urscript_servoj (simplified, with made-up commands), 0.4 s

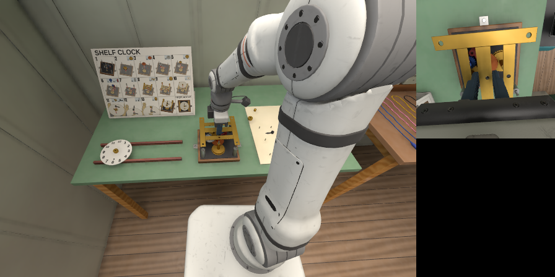R joints -16 9 124 0 46 103, 441 110 108, 0 0 -100, -100 -6 0, 23. Torso joints 410. Camera -2 150 625, 60 0 -80, 0 -100 0
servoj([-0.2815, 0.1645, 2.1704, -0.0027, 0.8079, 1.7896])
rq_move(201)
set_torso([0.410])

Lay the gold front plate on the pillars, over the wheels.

servoj([-0.2819, 0.2078, 2.1997, -0.0027, 0.7356, 1.7902])
rq_move(255)
